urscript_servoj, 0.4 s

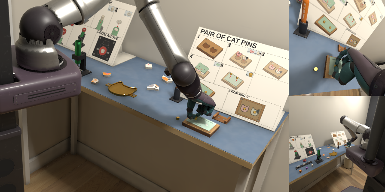R joints -6 70 -48 101 -55 -51 67, 548 -209 26, 2 0 -100, 100 -6 2, 1, tips 18 34 107, 21 55 109, 6 45 62, -10 43 56, -22 42 51. Torso joints 756. Base. Camera -332 -904 675, 59 66 -47, 78 -61 11
servoj([-0.1094, 1.2263, -0.8423, 1.7704, -0.9602, -0.8898, 1.1707])
rq_move(252)
set_thumb([0.018, 0.034, 0.107])
set_index([0.021, 0.055, 0.109])
set_middle([0.006, 0.045, 0.062])
set_ring([-0.010, 0.043, 0.056])
set_little([-0.022, 0.042, 0.051])
set_torso([0.756])
set_base([0.000, 0.000, 0.0000])

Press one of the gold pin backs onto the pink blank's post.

servoj([-0.0878, 1.2405, -0.8381, 1.7565, -0.9704, -0.9271, 1.1933])
rq_move(255)
set_thumb([0.018, 0.047, 0.100])
set_index([0.021, 0.043, 0.101])
set_ring([-0.010, 0.044, 0.056])
set_little([-0.021, 0.042, 0.051])
set_torso([0.757])
